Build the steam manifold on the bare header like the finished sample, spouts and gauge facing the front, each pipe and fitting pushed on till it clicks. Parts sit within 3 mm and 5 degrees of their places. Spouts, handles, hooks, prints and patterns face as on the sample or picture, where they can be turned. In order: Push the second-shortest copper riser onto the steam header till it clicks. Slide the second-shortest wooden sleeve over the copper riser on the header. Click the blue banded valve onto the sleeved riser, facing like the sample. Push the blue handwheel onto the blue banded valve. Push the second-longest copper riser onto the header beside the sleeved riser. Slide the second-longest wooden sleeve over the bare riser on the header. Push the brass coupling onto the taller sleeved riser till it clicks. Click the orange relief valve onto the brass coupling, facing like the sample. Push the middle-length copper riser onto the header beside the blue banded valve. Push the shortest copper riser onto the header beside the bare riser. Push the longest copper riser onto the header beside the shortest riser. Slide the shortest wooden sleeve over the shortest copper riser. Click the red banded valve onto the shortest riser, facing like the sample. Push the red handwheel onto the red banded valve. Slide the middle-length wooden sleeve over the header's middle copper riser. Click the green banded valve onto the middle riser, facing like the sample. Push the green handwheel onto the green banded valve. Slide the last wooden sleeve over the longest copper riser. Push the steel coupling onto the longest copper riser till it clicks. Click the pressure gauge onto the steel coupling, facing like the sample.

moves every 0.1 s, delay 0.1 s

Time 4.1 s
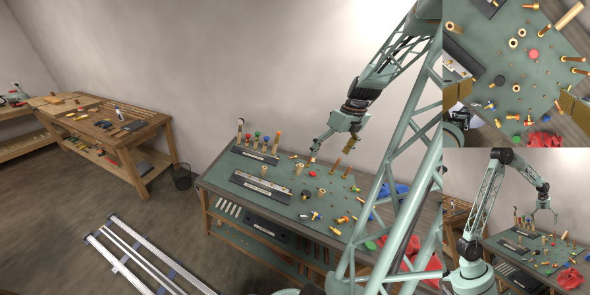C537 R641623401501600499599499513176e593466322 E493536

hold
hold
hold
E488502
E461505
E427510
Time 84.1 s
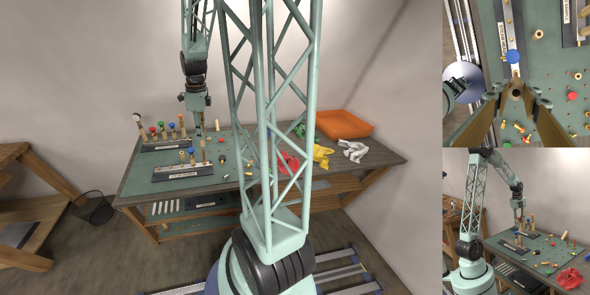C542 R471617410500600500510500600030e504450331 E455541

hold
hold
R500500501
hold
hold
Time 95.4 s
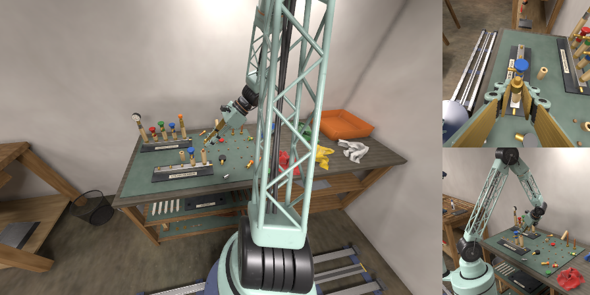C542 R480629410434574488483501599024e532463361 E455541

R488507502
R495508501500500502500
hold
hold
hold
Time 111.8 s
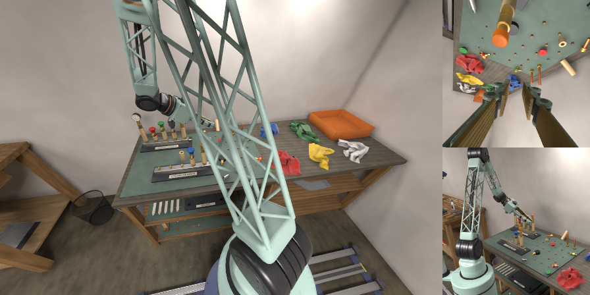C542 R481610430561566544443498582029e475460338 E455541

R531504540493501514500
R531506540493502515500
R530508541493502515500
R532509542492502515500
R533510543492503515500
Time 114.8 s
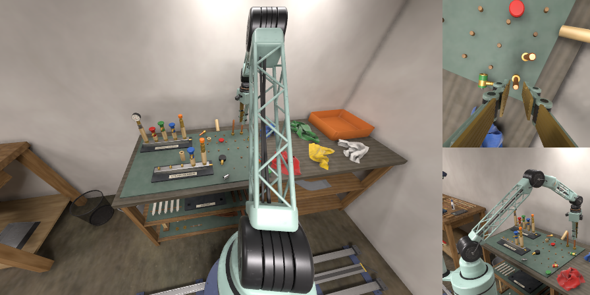C542 R541655508500600500458500591029e535508408 E455541

R500533500
R500530500
R500526500
R500521500
R500517500
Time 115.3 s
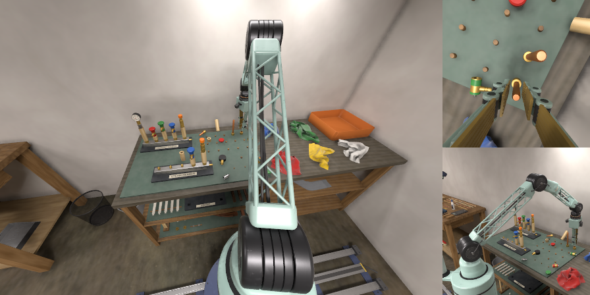C542 R541670508500600499458501591029e535516413 E455541

R500512500
R500508500
hold
hold
hold
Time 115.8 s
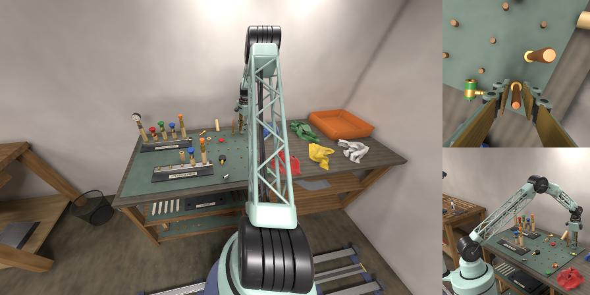C542 R541677508500600499458500591029e535519415 E455541

R500500500501500500471
hold
hold
hold
hold
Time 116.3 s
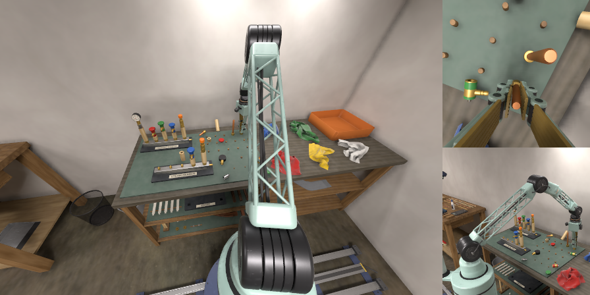C542 R541676508500600500458500591014e535519415 E455541

hold
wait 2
R500495500
R500490500
R499480499
R499472499501500500500
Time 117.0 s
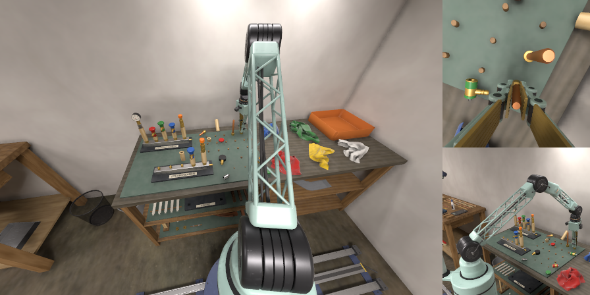C542 R541674508500600501458499591013e535518414 E455541

R497462497502500500500
R495454496503500500500
R492450492502499500500
R489449489502498499500
R485450485502498500500
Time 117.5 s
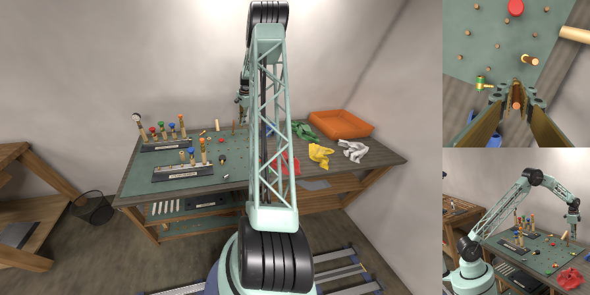C542 R539654506500600506457495590013e534503404 E455541

R482451482502498500500
R480453479501499500500
R477457477501499500500
R473460474501499501500
R472462472502499501500
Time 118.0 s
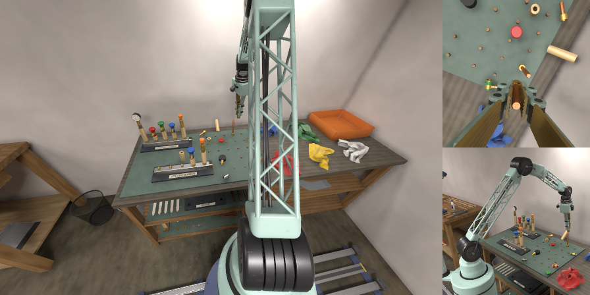C542 R530629496501599511455490589013e528483386 E455541

R470465471502499501500
R468468469502499501500
R466472467501500501500
R465475466501499502500
R464479465501499502500
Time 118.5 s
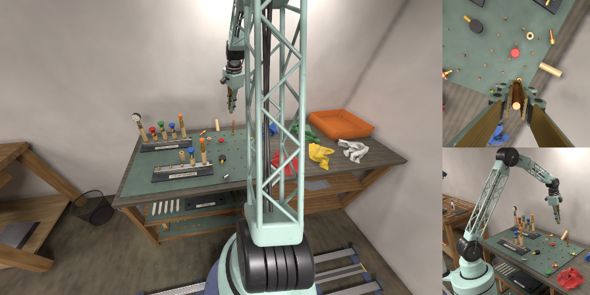C542 R514612480500598518454484587013e520466365 E455541

R464481464500498502500
R462484463500498502500
R462488463500498502500
R461492462500497502500
R461495461499497502500
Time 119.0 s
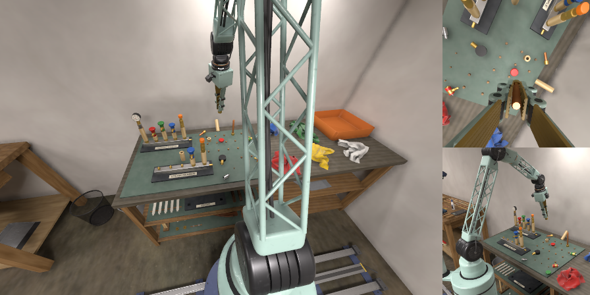C542 R494602461498598522452480585013e514455345 E455541

R461498462499497502500
R461502462498496502500
R461505462498496503500
R461509462498496503500
R461512462497496502500
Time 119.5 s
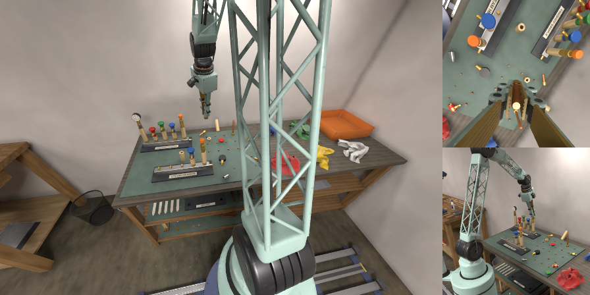C542 R474602441495597522447478582013e508450331 E455541

R461516463496496501500
R463521464496496501500
R465525465496496501500
R466529467495496501500
R468533469494496501500
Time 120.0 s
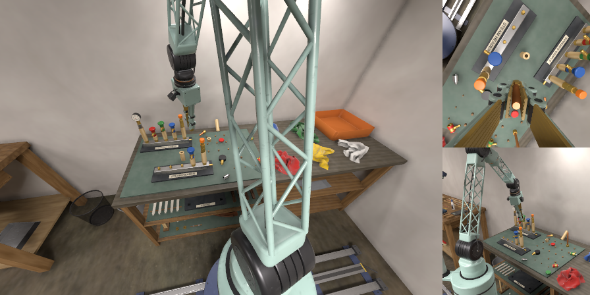C542 R454611422493598519442481579013e500449327 E455541

R471538472494497500500
R475541475494497499500
R479544481494498498500
R485543485493499498500
R490539489494499498500
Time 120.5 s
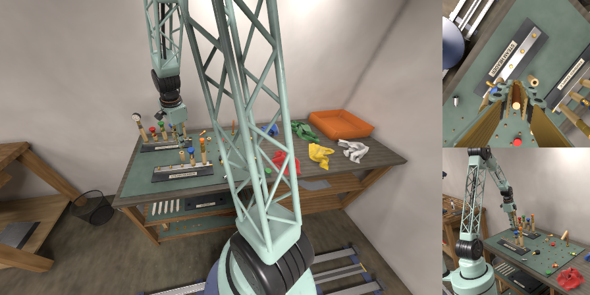C542 R440630408496599510438490578013e486456336 E455541

R493534493495499499500
R496527496497499499500
R499522499497500499500
R500515499498500499500
R500509500
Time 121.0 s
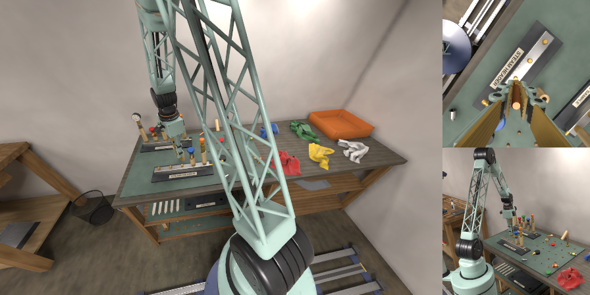C542 R437647404499600501437498577013e476465348 E455541

R500504499
R500501500500500500500
hold
hold
R500505500
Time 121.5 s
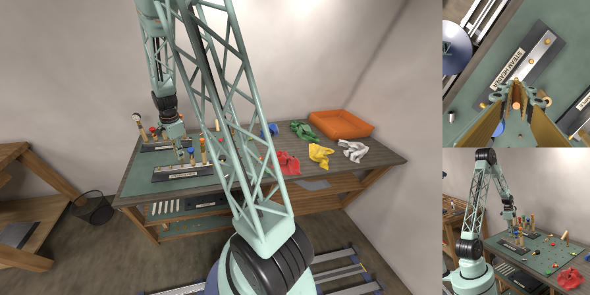C542 R437649404500600501436499577013e474467350 E455541

R500510500
R499516501
R500517500
R500516500
R500513500
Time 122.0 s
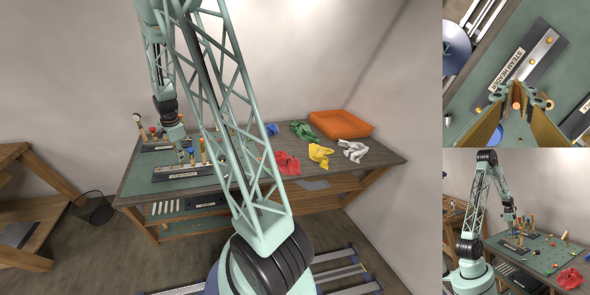C542 R437654404500600500436500577013e472470354 E455541

R500510500
R500509500
R500508499
R500507499
R500508500
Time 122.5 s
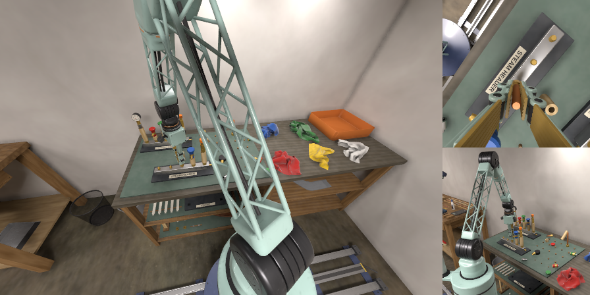C542 R437661404500600500436500577013e469473357 E455541

R500508500
R500510500
R500510500
R500514500
R500516500
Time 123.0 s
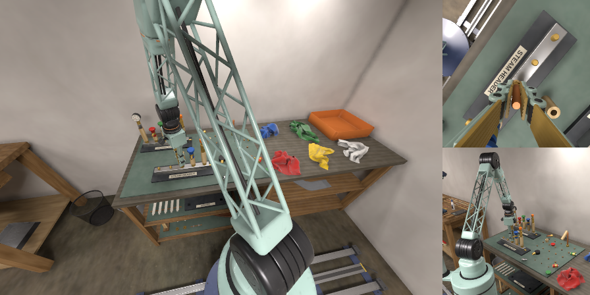C542 R437664404500600500437499577013e468475359 E455541

R500516500
hold
hold
R500507500
R500501500500500500500
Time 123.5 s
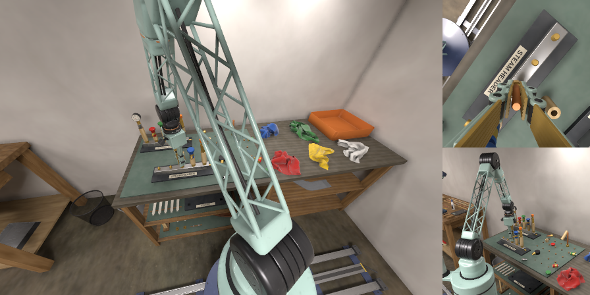C542 R437665405500600501437499577013e467475360 E455541

R500499500
hold
R500498500
hold
hold
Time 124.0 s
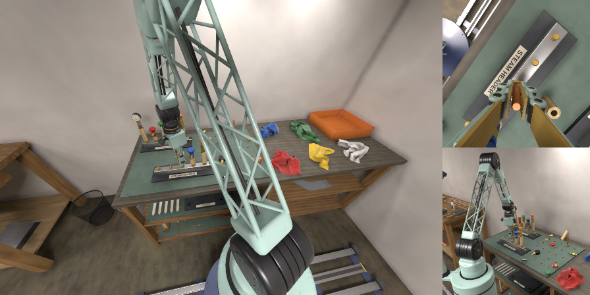C542 R437664404500600501437499577013e468475359 E455541

R500498500500500500510
hold
R500499500
hold
R500498500
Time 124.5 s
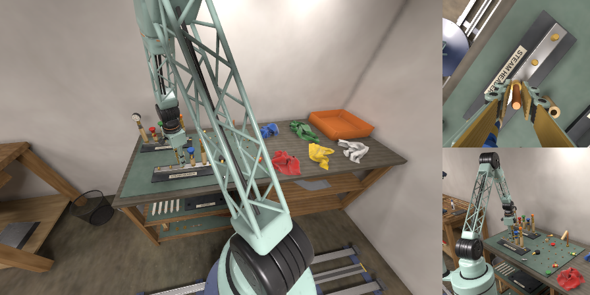C542 R437664404500600501437499577023e468475359 E455541

R500493500
R500486500
R500478500
R500468499
R500460499
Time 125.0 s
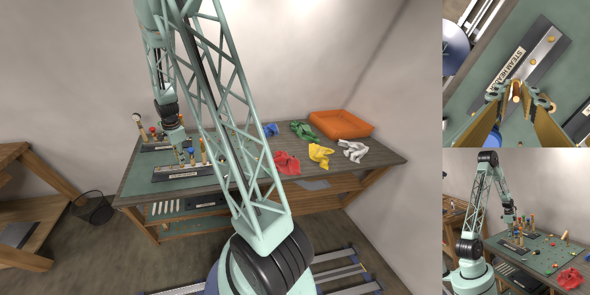C542 R437657404500600501437499577023e471471355 E455541

R500458500500500500500
R500461502501500500500
R501469509502501501500
R503477518502501501500
R506488530502501501500
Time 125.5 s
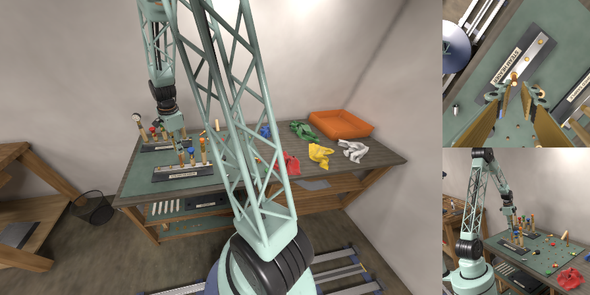C542 R437637407498600504437496578023e480461343 E455541

R507497541502501500500
R509505549
R509509552502499498500
R510513553502498497500
R510514553502498497500
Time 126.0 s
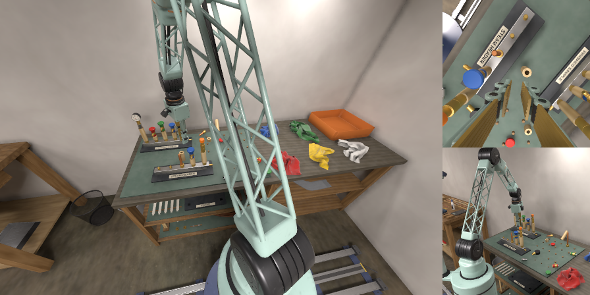C542 R441637429499600505437496578023e482466353 E455541

R510516553502498498500
R510517552503498498500
R509518551503497497506
R509519551503497497500
R509519551503497497500
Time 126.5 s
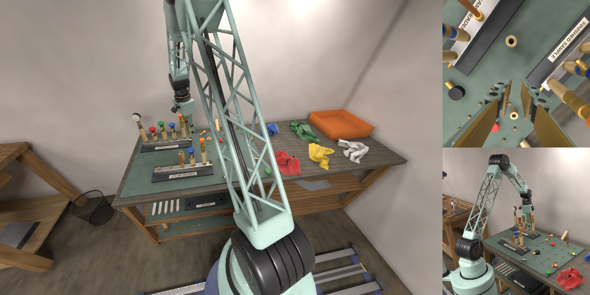C542 R446646456503600505433499575023e480479372 E455541

R510519552504497497500
R509520551504496498500
R509521551504496498500
R510522549504497497500
R508523546504497497500
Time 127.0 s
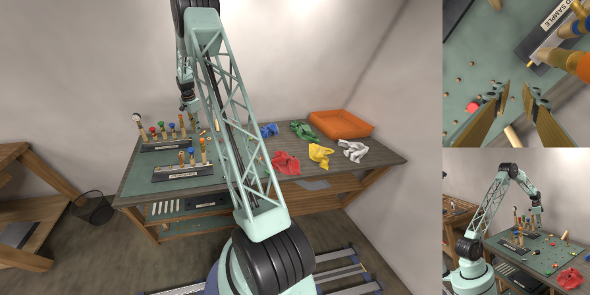C542 R452656483507600506429501571029e480496390 E455541

R507522541
R506521535504499499500
R506519528
R504518519
R502515512
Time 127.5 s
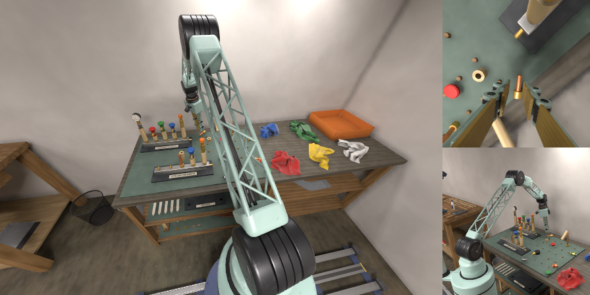C542 R455666501510599509428501569029e480513403 E455541

R501511506
R500506503
R500503501
hold
hold
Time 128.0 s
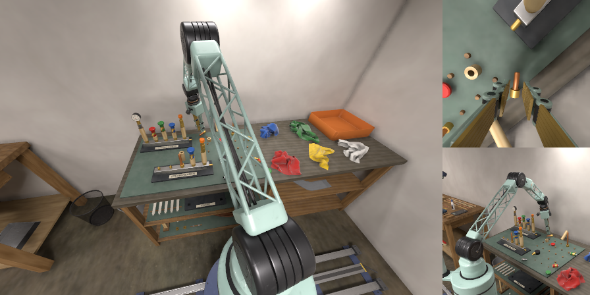C542 R456671504510599510428500569029e480517406 E455541

hold
R500503500
R501507500
R502513501499499500500
R502517502499498501500
